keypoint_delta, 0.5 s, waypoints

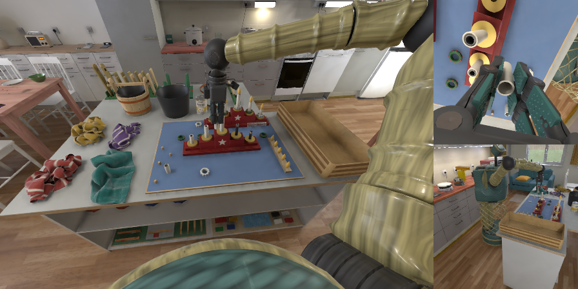R 1 356 543, -1 100 0, 12 0 -99, 17. Base. Head -20 43. Camera 592, 0 68 73, 100 0 0

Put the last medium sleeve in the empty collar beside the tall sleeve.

R586494560502500498501500507 B500500500
